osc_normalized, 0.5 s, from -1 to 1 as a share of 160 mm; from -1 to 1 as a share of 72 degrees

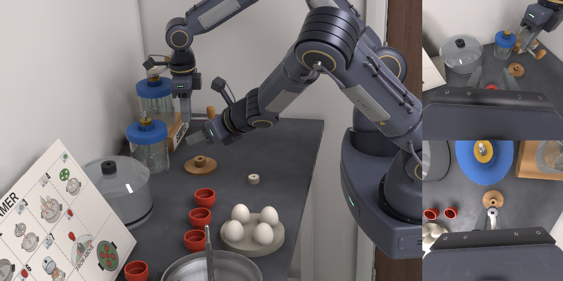R 544 -274 158, 0 0 -100, -13 -99 0, 22. L 511 -71 202, 63 -57 -53, -67 -74 0, 46. Base. Camera 479 1388 951, 0 -89 -47, -100 3 -7

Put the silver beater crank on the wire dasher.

[0.493, -0.032, 0.301, -0.005, -0.002, -0.471, 1.00, 0.000, 0.000, 0.000, 0.000, 0.000, 0.000, 0.16, 0.000, 0.000, 0.000]
